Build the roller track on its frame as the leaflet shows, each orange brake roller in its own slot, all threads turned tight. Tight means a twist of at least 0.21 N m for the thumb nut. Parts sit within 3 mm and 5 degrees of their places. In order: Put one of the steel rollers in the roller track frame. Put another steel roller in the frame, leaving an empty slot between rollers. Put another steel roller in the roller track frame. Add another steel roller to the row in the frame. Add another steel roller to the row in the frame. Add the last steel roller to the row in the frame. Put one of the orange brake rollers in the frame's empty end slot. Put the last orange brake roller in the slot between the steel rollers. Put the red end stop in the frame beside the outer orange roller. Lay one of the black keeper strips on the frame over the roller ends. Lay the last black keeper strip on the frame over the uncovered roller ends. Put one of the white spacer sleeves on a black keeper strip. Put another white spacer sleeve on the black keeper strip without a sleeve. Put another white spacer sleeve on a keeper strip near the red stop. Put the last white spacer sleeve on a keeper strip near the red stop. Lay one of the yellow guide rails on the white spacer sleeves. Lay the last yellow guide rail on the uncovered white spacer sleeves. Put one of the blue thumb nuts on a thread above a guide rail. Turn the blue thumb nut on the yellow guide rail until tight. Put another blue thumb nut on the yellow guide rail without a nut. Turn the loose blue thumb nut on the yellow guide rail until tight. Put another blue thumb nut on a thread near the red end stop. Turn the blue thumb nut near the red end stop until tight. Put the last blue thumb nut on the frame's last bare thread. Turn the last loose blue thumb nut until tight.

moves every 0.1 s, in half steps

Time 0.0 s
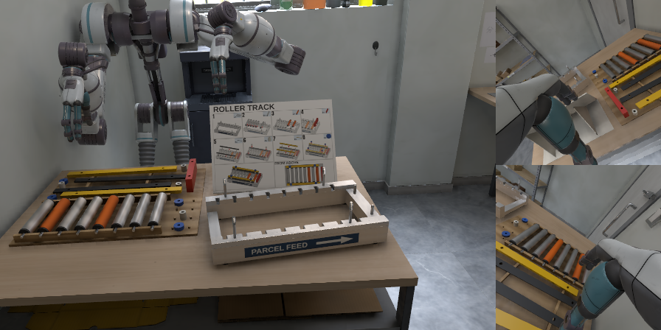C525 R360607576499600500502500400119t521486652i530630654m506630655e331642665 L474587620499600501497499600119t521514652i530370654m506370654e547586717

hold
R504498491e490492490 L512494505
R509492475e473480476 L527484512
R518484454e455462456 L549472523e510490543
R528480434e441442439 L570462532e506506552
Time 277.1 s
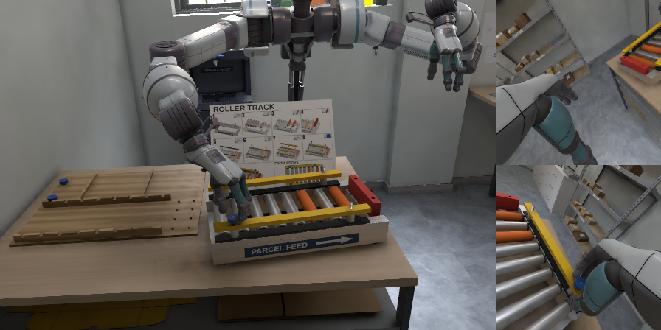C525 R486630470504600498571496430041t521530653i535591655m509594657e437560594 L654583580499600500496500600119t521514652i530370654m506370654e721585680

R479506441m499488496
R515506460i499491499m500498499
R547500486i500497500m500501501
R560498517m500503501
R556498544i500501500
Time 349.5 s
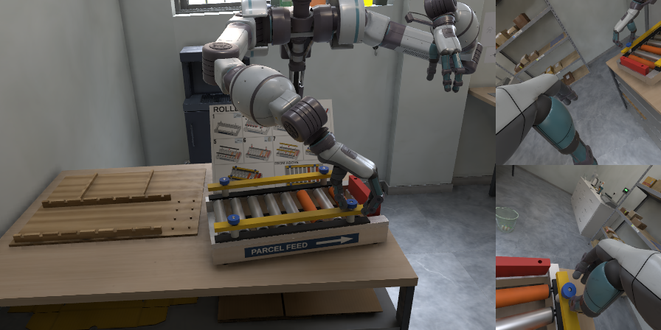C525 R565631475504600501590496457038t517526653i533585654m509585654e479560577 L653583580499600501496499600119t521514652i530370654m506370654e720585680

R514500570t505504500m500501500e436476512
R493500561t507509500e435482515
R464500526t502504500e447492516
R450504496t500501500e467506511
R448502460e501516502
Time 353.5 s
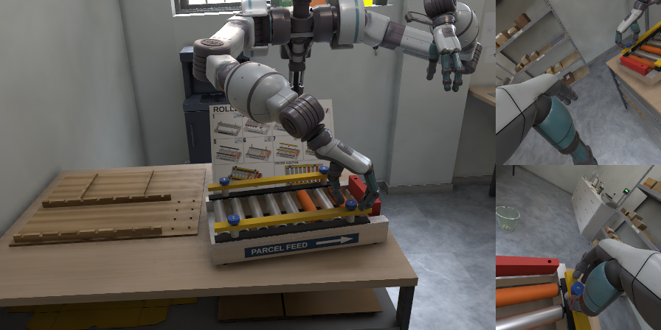C525 R563631480504600500590496457034t523531653i533585654m509586655e473558578 L653583580499600500496500600119t521514652i530370654m506370654e721585680

R497502499t499499500
hold
R496498497
R489500483
R484502470499500498500
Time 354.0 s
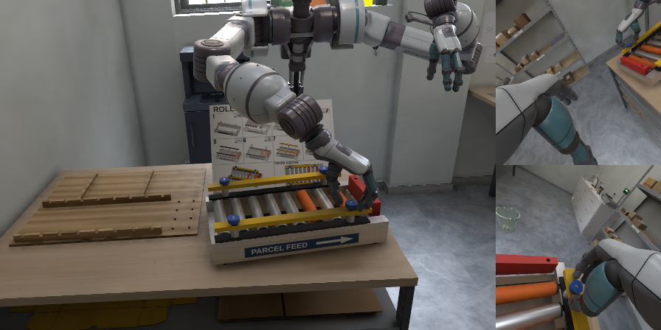C525 R562631478505600500590496457035t522530653i533585654m509586655e473558578 L653583580499600500496500600119t521514652i530370654m506370654e721585680

R504502470
R531502485
R544500522
R534500554e464478506
R515500569
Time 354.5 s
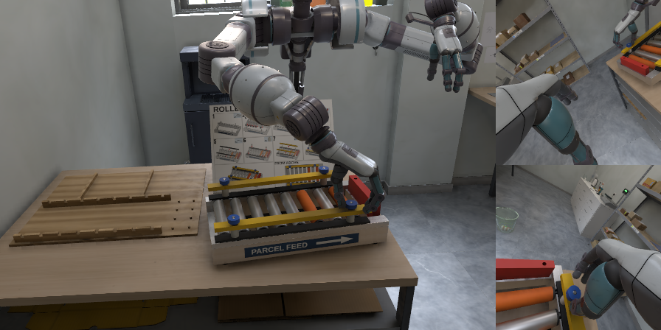C525 R566632479505600500590496457042t516523653i533586654m509586655e475558578 L653583579499600501496499600119t521514652i530370654m506370654e720585680

R493500561t507509500
R464500529t502504500
R448502497t500501500
R450504463
R456504437m499494498e532514492
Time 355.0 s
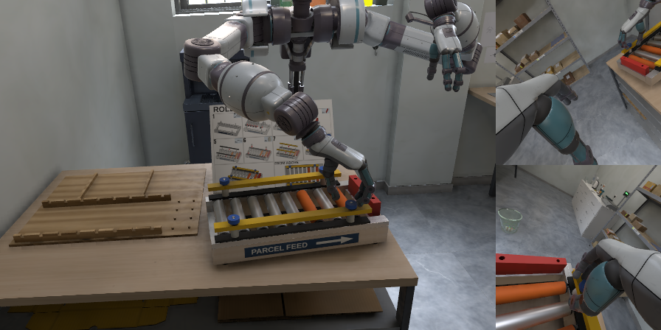C525 R560631484506600499591495458040t522531653i533586654m510597657e466558580 L654583580499600500496500600119t521514652i530370654m506370654e721585680

R478506430m499486497e559510483
R498504439m500488497e571510484
R527506469i498491499m500498500e559506488
R549498503i500496500m500502501
R553500537i500499500
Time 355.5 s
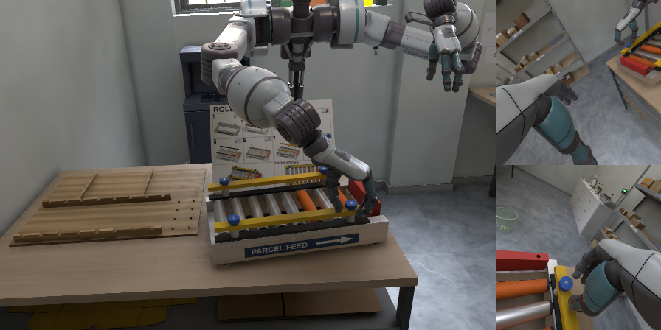C525 R562632473506600501590495457033t521531653i533585655m509584654e479560577 L653583579499600501496499600119t521514652i530370654m506370654e720585680

R540498560i500501500
R514500567i500501500
R492502559t507508500e435478515
R463500527t502503500
R448500497
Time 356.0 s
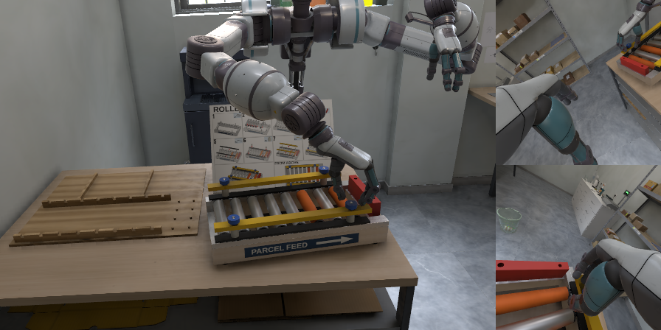C525 R564631487505600499590495457034t522531653i533585655m509586655e466555580 L653583580499600500496500600119t521514652i530370654m506370654e721585680

R449502462
R455502436m499495498
R477504428m498487497
R499504436t499499500m499487496
R525506466i498491499m500497499e559498486
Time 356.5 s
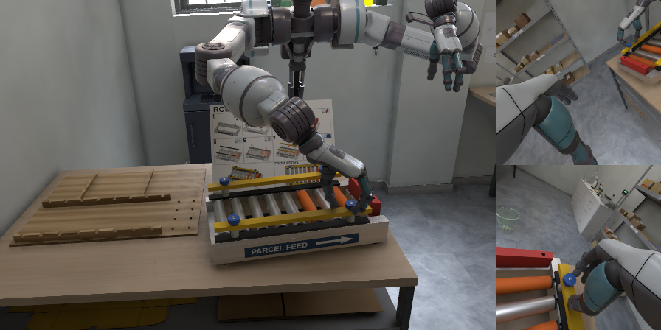C525 R558632474506600500591495458035t522531653i534588655m509584654e476561578 L654583580499600501496499600119t521514652i530370654m506370654e721585680

R548502501m500501501
R552500536i500499500m500503501
R540500560i500501500
R513500568t505504500
R493500561t509508500e435478515
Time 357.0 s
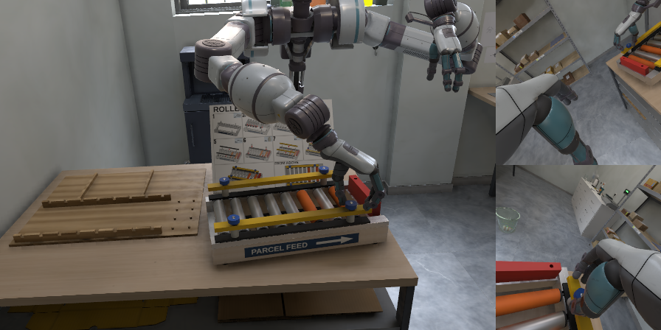C525 R567632483505600500590496458038t519527654i534585655m509586654e472558578 L653583580499600501496499600119t521514652i530370654m506370654e720585680

R463498527t503504499
R447500495t500501500
R449502462t499499500
R455502436
R475504425501504502500m497487497
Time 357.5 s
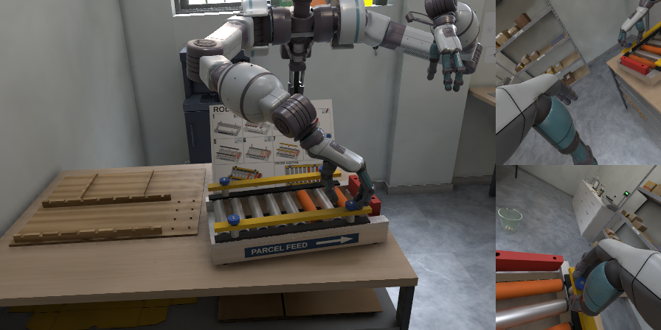C525 R559631481506600500591495459041t522530653i535589655m510595656e468559579 L654583581499600500496500600119t521514652i530370654m506370654e721585680

R497504433m498486497e573506483
R525504463i497491499m500496500
R548498501m500501500
R551500538i500499500m501503501
R535500556i500501500
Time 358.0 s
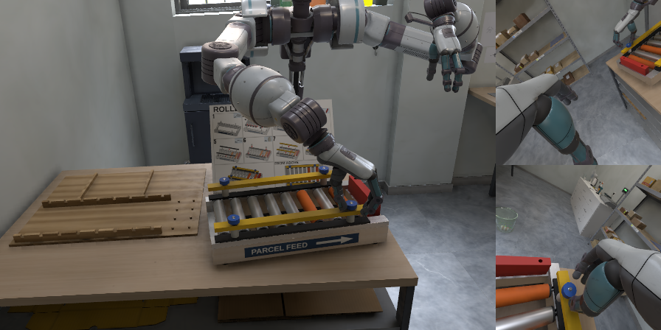C525 R565632475504600500590496457037t516527653i533585655m509585654e478559577 L653583580499600501496499600119t521514652i530370654m506370654e720585680

R501500538t505503500e459486509
R474500507t507508500e473494506
R471498489
Rt501501500
Rt499499500
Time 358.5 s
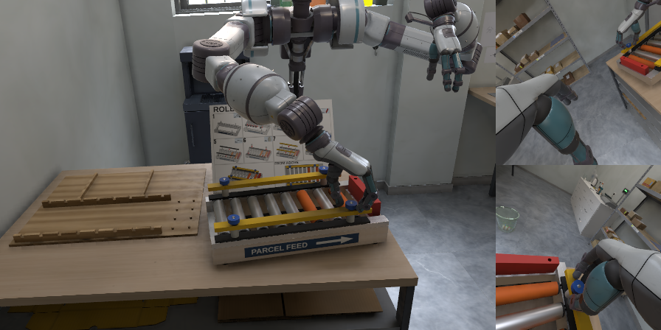C525 R563632479505600500590496457034t522531654i533586655m509585655e472558578 L653583580499600501496499600119t521514652i530370654m506370654e721585680

R500498500
Rt499501500i500496500m500496500
Ri500495500m500494500
Ri500495500
Ri500494500m500494500
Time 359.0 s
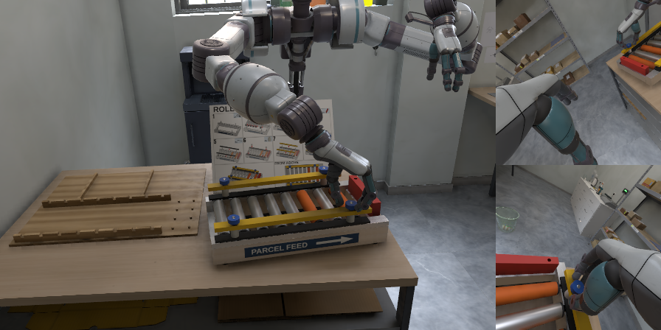C525 R562632479505600500590496457029t521532653i533581655m509581655e472558578 L653583580499600501496499600119t521514652i530370654m506370654e721585680

Ri500494500m500499500
Rt500504499i500498499m500498499
Rt501515497i499494498m499494497
Rt502526493i499489496m499488495
Rt503532488i498484494m499484493
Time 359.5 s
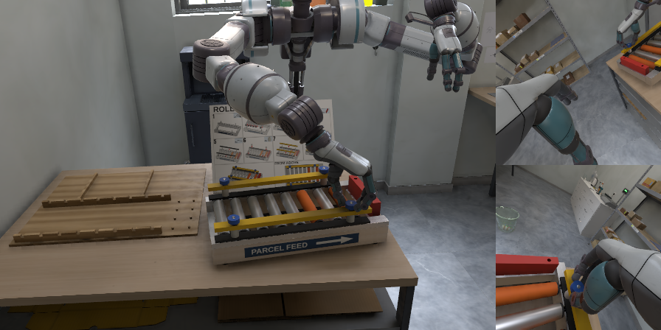C525 R563632479505600500590496457020t522537653i533578655m509578654e472558578 L653583580499600501496499600119t521514652i530370654m506370654e721585680

Rt503530489
R498500501500502500500t503530489i497482494m499482493
R498500501500508500500
R498500501500518500500
R498500501500528500500
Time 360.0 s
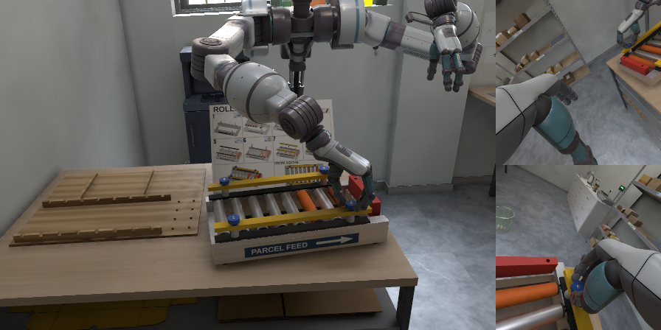C525 R563632479505600500587496451019t521538653i534577654m509578655e471556578 L654583580499600501496499600119t521514652i530370654m506370654e721585680

R498500501500534500500
R497500499500536500500e489448501
R497500499500538500500t507531488
R496498497500538500500
R496498497500538500500
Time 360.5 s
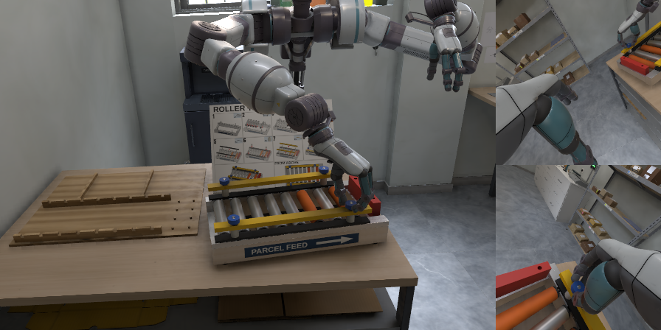C525 R563632480504600499568496427018t517538652i534575654m509579655e469544579 L654583580499600501496499600119t521514652i530370654m506370654e721585680

R496498497500538500500t510531488m498481491
R496498497498540501500
R495498498498540501500e518464499
R495498498500538500500t512531488
R496498497500538500500
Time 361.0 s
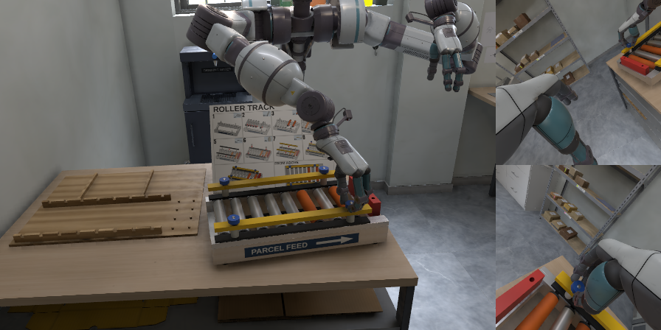C525 R563632480504600497540496409017t516539652i535576654m508578655e473534578 L654583580499600501496499600119t521514652i530370654m506370654e720585680

R496498497500534500500t514530489
R496498497498526501500
R496498497498518501500
Rt516531489i496484494
hold
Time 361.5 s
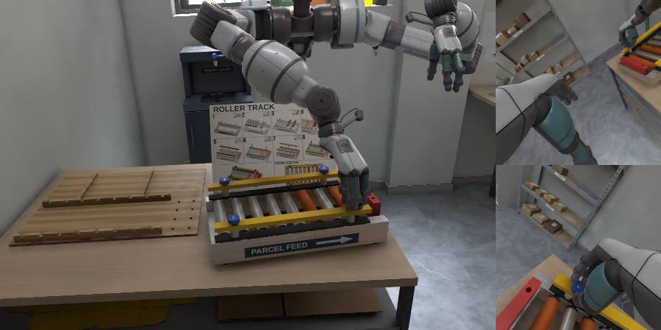C525 R563632480504600496523495403017t515539652i535575654m508578654e476532578 L654583580499600501496499600119t521514652i530370654m506370654e720585680

hold
R496498497501508502500
R496498497501516502500t517531488i495483494
R496498497500524500500
R497498499500530500500
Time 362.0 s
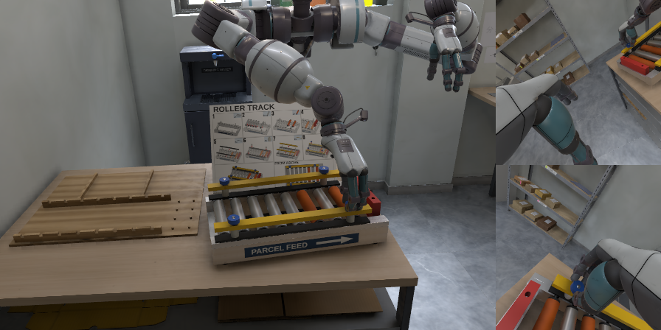C525 R563632480503600496513495401017t516539652i535576655m508577654e477532578 L654583580499600501496499600119t521514652i530370654m506370654e720585680

R497498499500532500500
R497498499500532500500t518531488i496482493
R496498502500526500500
R496498502501520502500e521490497
hold
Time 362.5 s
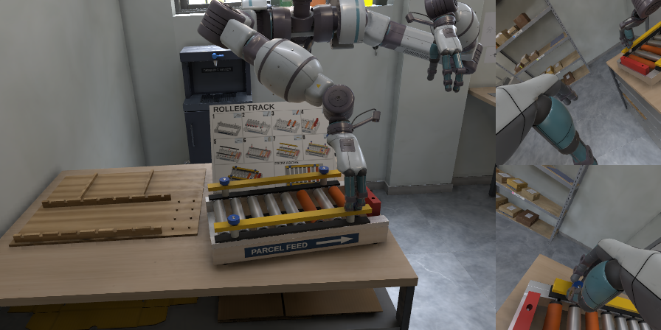C525 R564632480502600495493496400012t534544651i535574654m508578655e482531577 L654583580499600501496499600119t521514652i530370654m506370654e721585680

R494498501t501526490m500480491
R492498502500504500500t496523491
R491498505500504500500t488516493i497489495m500483492
hold
Rt492514494m500484493
Rt491506498i498494498m500489495
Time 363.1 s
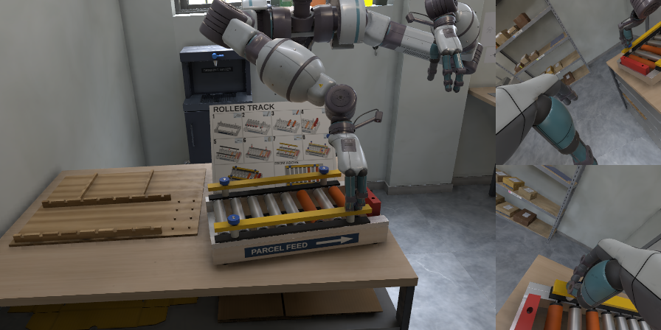C525 R564632479502600495491495400002t538553648i534573653m508578655e483531577 L654583580499600501496499600119t521514652i530370654m506370654e721585680

Rt489490503i499505500m501500498
Rt489479505i500512501m501507500
Rt488477505i500512501m502508500
Rt486479504i500509501m501507501
Rt489491501i500503500m501503500
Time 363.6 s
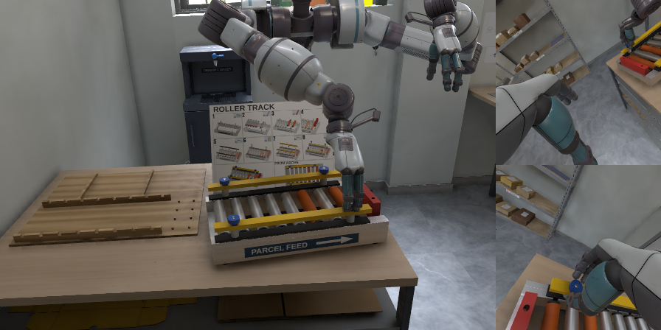C525 R562632480502600495490495401036t525529654i533586655m509586655e482531577 L653583580499600500497499600119t521514652i530370654m506370654e720585680

Rt495500500m500499500
Rt499504499i500499500m500499500
R503500501500494500500
R500500500500486500500
R497500499500478500500
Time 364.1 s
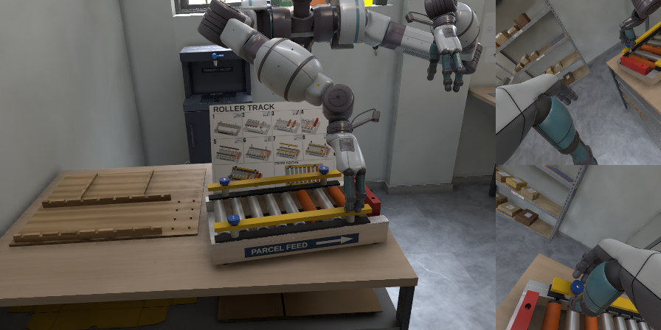C525 R563632480502600495495495400036t521530653i533586655m509586655e482531577 L654583580499600501496499600119t521514652i530370654m506370654e721585680

R497498499500470500500
R499498498499466498500
R499500498499464498500e475502505
R497500499500464500500
R499498498500462500500
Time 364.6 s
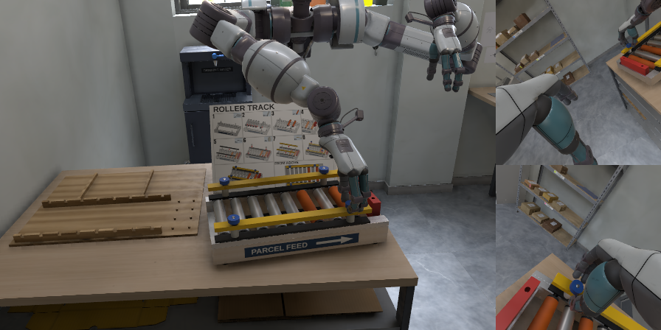C525 R563632480502600496526495403036t521530653i533586655m509586655e476532578 L653583580499600501496499600119t521514652i530370654m506370654e720585680

R499500498502462499500
R499500498501464497500
R499500498501466497500e481520503
R497500499499468498500
R499498498499474498500
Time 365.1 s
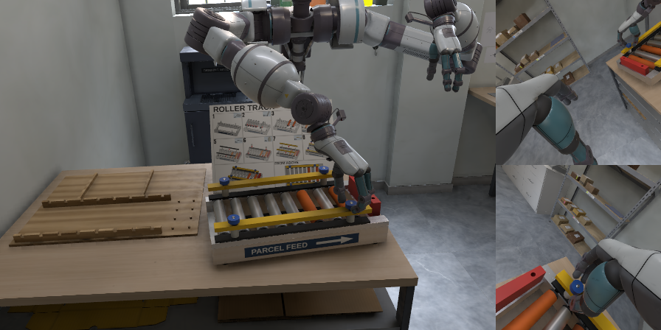C525 R562632480504600497555495417036t521530653i533586655m509586655e471537579 L653583580499600501496499600119t521514652i530370654m506370654e720585680

R499500498500482500500
R500502500502490499500
hold
hold
hold
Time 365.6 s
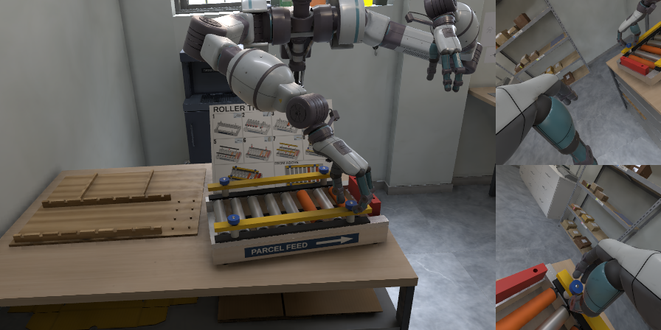C525 R562632479505600498562495422036t521530653i533586655m509586655e469542579 L653583580499600501496499600119t521514652i530370654m506370654e720585680

R503500501
R505502502501500502500t501501500i500499500m500498500
Rt501504500i500495500m500494500
hold
Rt500504500i500495500m500494500
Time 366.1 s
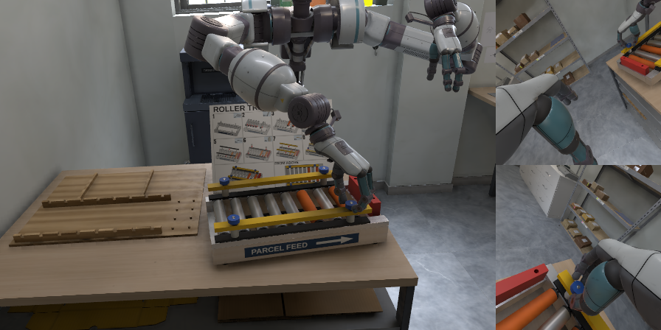C525 R563632480504600498562496422027t522533653i533581655m509581655e470541579 L653583580499600501496499600119t521514652i530370654m506370654e721585680

Rt500503500i500495500m500494500
Rt500503500i500495500m500499499
Rt500499500i500498500m500500499
Rt501511497i499495498m499492497
Rt502522494i499490497m499487496
Rt502524493i499489496m499486495
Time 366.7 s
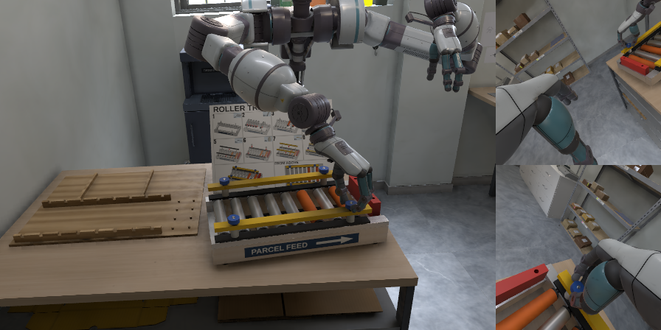C525 R563632480504600498562496422020t522537653i534577654m509578655e470542579 L653583580499600501496499600119t521514652i530370654m506370654e721585680

R498500501500502500500
R500500500500506500500i498489497m499487495
R501498502500512500500
R501498502500518500500
R500500500500526500500e520458498
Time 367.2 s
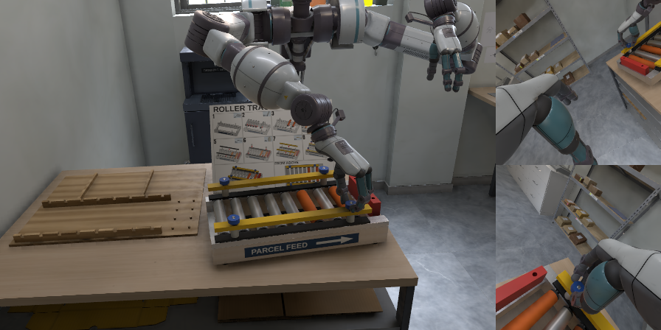C525 R563632480504600498554496416019t520537653i534576654m508578655e471538578 L653583580499600501496499600119t521514652i530370654m506370654e721585680

R500500500500530500500
R499500503500532500500t504526491i498488496m500485494e515478499
R500500500498532501500t506529490i497487495m500483493e504502500
R500500500499530503500t508532488i497485494m499481491
R498500501501524502500
